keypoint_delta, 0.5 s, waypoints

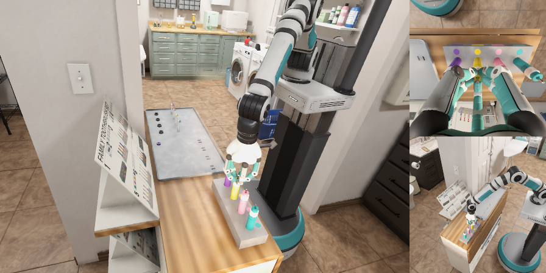R 154 500 565, 0 100 0, -60 0 -80, 14, tips 0 -14 147, 14 -4 147, 9 12 147, -9 12 147, -15 -5 147. Base. Camera 632, 5 53 85, 100 -9 0

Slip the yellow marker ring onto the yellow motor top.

R500501500506500507494500491t500493500i506498500m504505500r496505500l494498500 B500500500
